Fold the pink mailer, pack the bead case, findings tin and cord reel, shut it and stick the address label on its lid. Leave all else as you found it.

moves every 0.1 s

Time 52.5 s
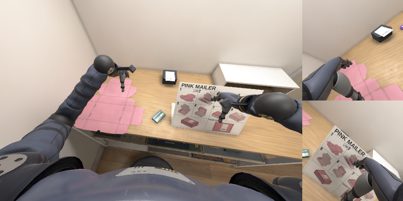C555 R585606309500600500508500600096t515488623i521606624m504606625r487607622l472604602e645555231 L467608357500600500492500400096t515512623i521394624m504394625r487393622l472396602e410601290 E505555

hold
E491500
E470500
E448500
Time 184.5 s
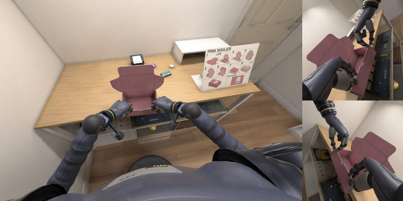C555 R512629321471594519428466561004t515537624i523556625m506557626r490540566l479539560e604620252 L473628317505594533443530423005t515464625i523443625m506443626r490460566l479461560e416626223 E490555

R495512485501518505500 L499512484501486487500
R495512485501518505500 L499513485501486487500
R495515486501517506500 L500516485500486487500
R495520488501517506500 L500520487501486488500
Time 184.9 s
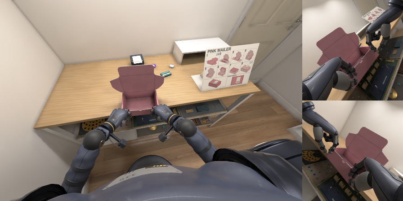C555 R510634315469591529453459578004t515537624i523556625m506557626r490540566l479539560e591626228 L473634310518591537471540413005t515464625i523443625m506443626r490460566l479461560e425627203 E490555

R496527498501514504500 L499527497501489490500
R496535513 L498536513500494494500
R495531524500502500500 L496533525500497498500
R494516526 L494517526
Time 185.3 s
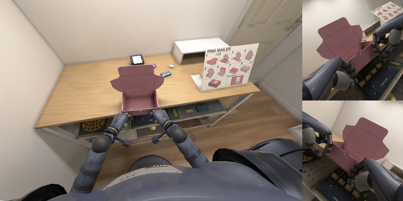C555 R509646317469589533464457583004t515537624i523556625m506557626r490540566l479539560e581627221 L472645313523589539485543411005t515464625i523443625m506443626r490460566l479461560e432627200 E490555

R492504523e494508525 L491503523
R488499522501499500500e499507533 L488499521500499500500
R485499528e496507538 L485500526
R482500536500499500500e488507541 L482500533500498500500
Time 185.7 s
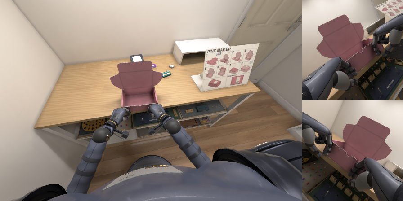C555 R503648330469589534464456582004t515537624i523556625m506557626r490540566l479539560e579631234 L467648324522589540486543411005t515464625i523443625m506443626r490460566l479461560e428629209 E490555

R479500540499498500500e489505548 L479500538
R478499540500498500500e492501551 L479500538500498500500
R480500539500498500500e491498548 L479499537
R480499539e492494549 L480499536500498500500
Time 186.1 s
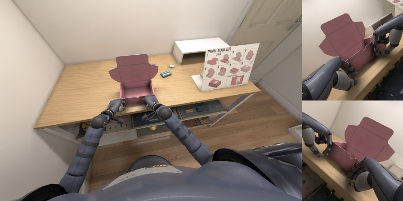C555 R494648346468589532462457582004t515537624i523556625m506557625r490540566l479539560e574631255 L458648340521589540488543411005t515464625i523443625m506443626r490460566l479461560e423629224 E490555

R479499539500498500500e490492547 L479499537
R479499540500498500500e490489547 L479500538501498500500
R478500539500498501500e489486545 L479500537
R479499540e485484541 L479500536500498501500
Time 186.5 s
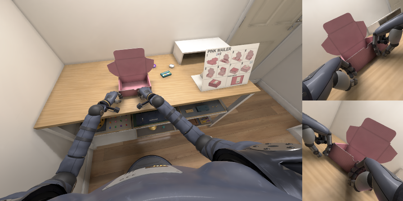C555 R485648363467589531460457581004t515537624i523556625m506557625r490540566l479539560e570626275 L449648357520589541490543410005t515464625i523443625m506443626r490460566l479461560e419626238 E490555

R479499539500498500500e479484536 L479499537500498501500
R479499539e476483534 L479499537500498500500
R480499537500499500500 L480499535500498500500
R483499532501499500500 L483500530500498500500
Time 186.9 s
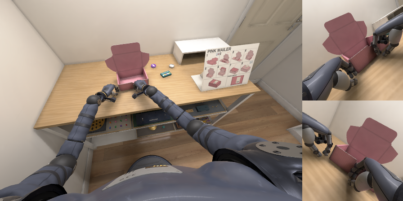C555 R476648380467589530458457580004t515537624i523556625m506557625r490540566l479539560e560619290 L440647372519589541493543410005t515464625i523443625m506443626r490460566l479461560e417621252 E490555

R487499525501499500500 L487499524
R491499518500499500500 L491499517
R501496504 L495495503502502500500
R515489486499500499500 L500488483503506499500
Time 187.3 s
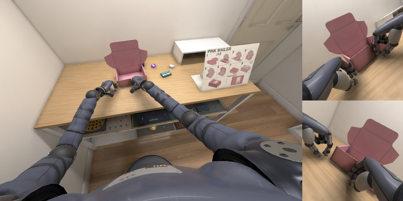C555 R472647388466589530457457579004t515537624i523556625m506557626r490540566l479539560e555614296 L436647379519589542493544410005t515464625i523443625m506443626r490460566l479461560e415617258 E490555

R531487480497501497500 L502484473504511498500e475496477
R542488487496502496500 L502486476505515497500
R548492495495502495500e534500495 L500489483506517497500
R549494498494502495500e534498497 L498491488506517496500
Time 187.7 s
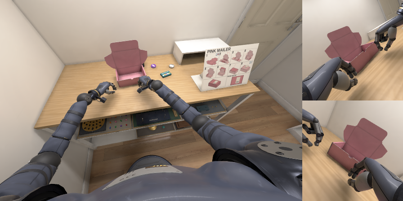C555 R489642382472592526457463582004t515537624i523556625m506557626r490540566l479539560e569616294 L437641370530585543477551417005t515464625i523443625m506443626r490460566l479461560e403613252 E490555

R549494498494502495500 L497491489506518496500
R550493498494502494500 L498489488506518496500
R550492498494503494500 L499489488506518496500
R549492498494503495500 L499490488506518496500
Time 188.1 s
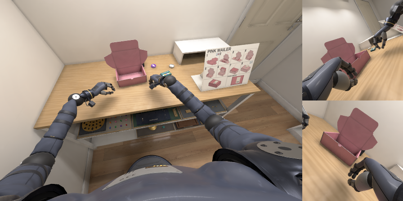C555 R510639381481596519457474587004t515537624i523556625m506557626r490540566l479539560e584613293 L436636365546579540460559430005t515464625i523443625m506443626r490460566l479461560e401612252 E490555

R549494498494502495500 L498490489507517496500
R549493498495502495500 L498490489507517496500
R549493498495502495500 L498491489506518497500
R549493498494502494500 L498490489506518497500
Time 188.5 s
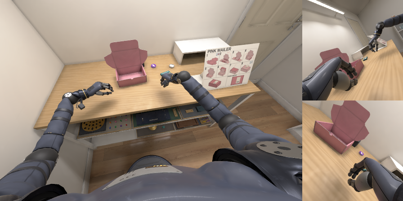C555 R532636380488599512459484590004t515537624i523556625m506557626r490540566l479539560e597608291 L436632360560572534447568449005t515464625i523443625m506443626r490460566l479461560e403611256 E490555

R549493498494502494500 L499491489505517497500
R548493498494502495500 L499491489505517497500
R548493498494502495500 L498490489506518497500
R549493498494503495500 L498490489506518497500
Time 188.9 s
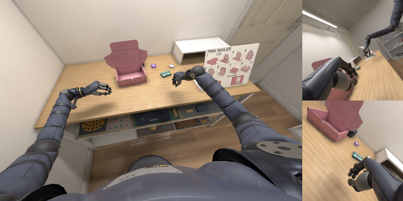C555 R553634379496600504461495592004t515537624i523556625m506557626r490540566l479539560e608601289 L436627354571567524440574470005t515464625i523443625m506443626r490460566l479461560e404607264 E490555

R538495499496502496500 L499491490506517496500
R518498500 L499491490505517497500
R504500500 L500493492504514498500
L500496496502507499500
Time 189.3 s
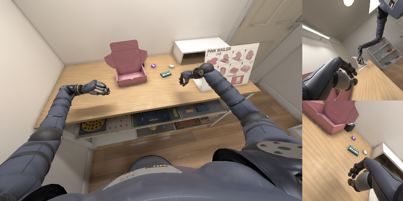C555 R563632378500600500462500593004t515537624i523556625m506557626r490540566l479539560e612597288 L436623350578562512439579491005t515464625i523443625m506443626r490460566l479461560e406601273 E490555

hold
hold
hold
hold
hold
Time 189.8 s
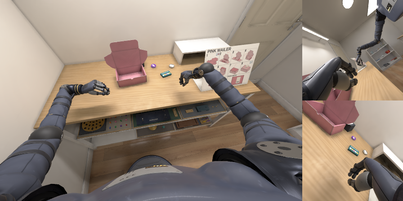C555 R563632378500600500462500593004t515537624i523556625m506557626r490540566l479539560e612597288 L436623349578562510439579492005t515464625i523443625m506443626r490460566l479461560e406600274 E490555

R500499499 L499501501
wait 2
R500500499
hold
Rt500495500i500505500m500504500 L503500500
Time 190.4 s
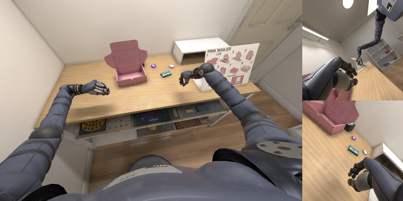C555 R563632378500600500462500593004t515537624i523556625m506557626r490540566l479539560e613597287 L435623350578562510439579492005t515464625i523443625m506443626r490460566l479461560e406600274 E490555

R500503500t500487500i500513500m500512500 L517500501500498500500
R500506500t500479500i500519500m500520500 L532500502500497500500
R500508500t500474500i500525500m500525500 L540500503500496500500
R501508500t500478500i500522500m500522500 L538499503500496500500e507515488
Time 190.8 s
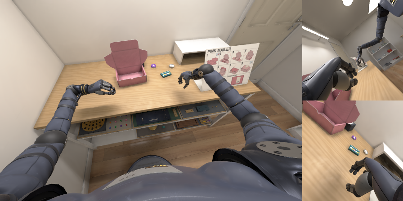C555 R563634378500600500462500593034t515522625i523571625m506572626r490540566l479539560e612598287 L445623351578562513439579490005t515464625i523443625m506443626r490460566l479461560e409606270 E490555

L523500502500497500500
hold
R499500500
hold
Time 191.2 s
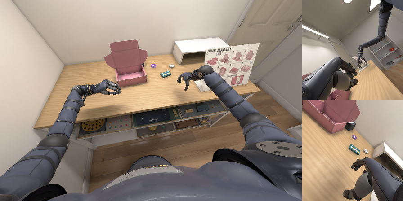C555 R564635378500600500462500593070t515505624i523589625m506590626r490540566l479539560e612598287 L453623352577562515439578488005t515464625i523443625m506443626r490460566l479461560e410608268 E490555

hold
hold
B504500501
B514500504
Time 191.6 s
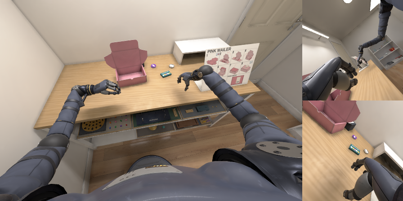C555 R563636378500600500462500593070t515504624i523589625m506590626r490540566l479539560e612598287 L453623352577562515439579488005t515464625i523443625m506443626r490460566l479461560e409608268 E490555

B528500509
B542501514
B552501517
L499502503 B557501517
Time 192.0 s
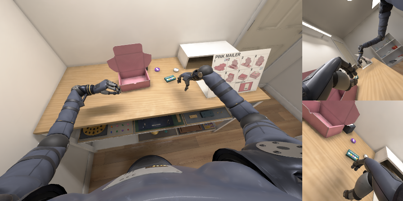C555 R563636378500600501462499593070t515504624i523589625m506590626r490540566l479539560e612598287 L453623352577562515439578488005t515464625i523443625m506443626r490460566l479461560e409608268 E490555

B558501516
B554501516
B545501513
B533501509
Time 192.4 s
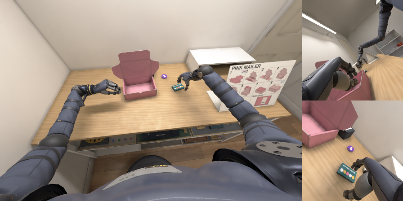C555 R564636378500600500462500593070t515504624i523589625m506590626r490540566l479539560e612598286 L453624351577562515439579488005t515464625i523443625m506443626r490460566l479461560e410608267 E490555

B518500504
hold
hold
hold
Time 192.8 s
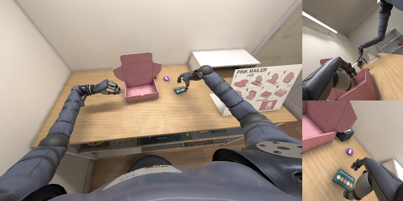C555 R563635378500600500462500593070t515504624i523589625m506590626r490540566l479539560e612598287 L453623352577562515439579488005t515464625i523443625m506443626r490460566l479461560e410608268 E490555

hold
hold
hold
hold
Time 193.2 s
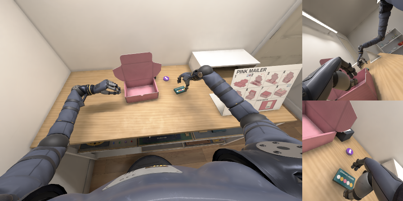C555 R564636378500600500462500593070t515504624i523589625m506590626r490540566l479539560e612598286 L453624351577562515439579488005t515464625i523443625m506443626r490460566l479461560e410608268 E490555

hold
hold
hold
R500509503
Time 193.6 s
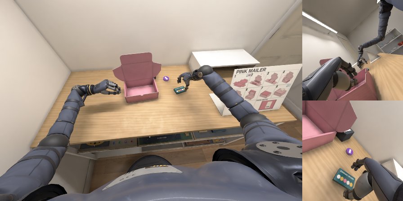C555 R564636378500600500462500593070t515504624i523589625m506590626r490540566l479539560e612598287 L453623352577562515439579488005t515464625i523443625m506443626r490460566l479461560e410608268 E490555

R501517505500501500500
R501522505
R501522505500501500500
R501522503
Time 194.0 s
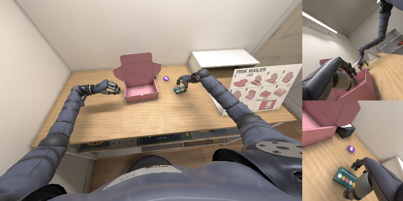C555 R564643380500600500463500593070t515504624i523589625m506590626r490540566l479539560e609601287 L453623352577562515439579488005t515464625i523443625m506443626r490460566l479461560e410608268 E490555

R501520501
R500512500
hold
R500500500
